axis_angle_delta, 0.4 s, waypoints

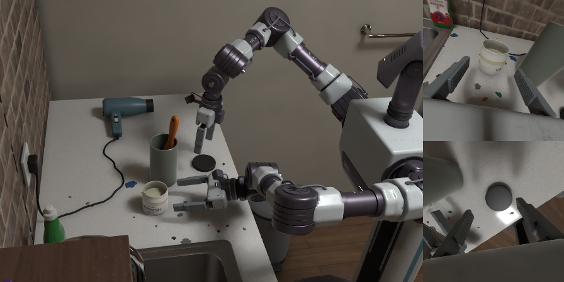R 536 -251 999, 12 8 -99, -53 -84 -13, 91. L 643 -55 969, 94 -24 -24, -24 -97 0, 96. Camera 821 975 1951, -20 -78 -60, -98 20 6

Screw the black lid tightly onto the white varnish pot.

right position: -0.5 0.1 -2.8; rotation: -0.32 0.44 0.84 15.0
left position: 0.0 -0.1 0.0; rotation: 0.16 0.15 0.97 0.5
